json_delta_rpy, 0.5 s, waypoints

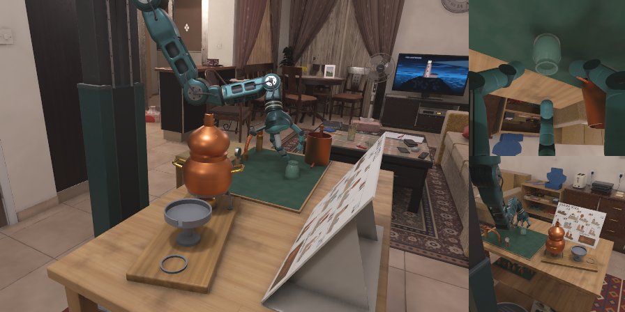R 556 176 109, 37 23 -90, -9 97 21, 62, tips 0 -39 152, 34 20 153, -34 19 152. Base. Camera 859 -863 453, -42 84 -33, 89 46 4

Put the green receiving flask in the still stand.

{"arm": {"position": {"x": 15.5, "y": 8.5, "z": -65.0}, "rotation": {"roll": 0.9, "pitch": 0.0, "yaw": -0.3}, "thumb": {"thumb_x": 0.0, "thumb_y": -0.1, "thumb_z": 0.0}, "index": {"index_x": -0.2, "index_y": -0.3, "index_z": -0.1}, "middle": {"middle_x": -0.2, "middle_y": -0.1, "middle_z": -0.1}}, "base": {"forward": -0.2, "left": 0.0, "turn_left": 0.0}}
